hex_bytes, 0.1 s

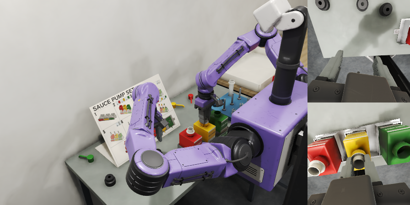R 185 787 1053, 0 100 0, 74 0 68, 26. L -60 705 820, 0 100 0, 87 0 48, 68. Base. Camera 925, -4 54 84, 100 7 0

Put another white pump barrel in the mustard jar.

8028047FC8008008009BE800800800800800800473800800800
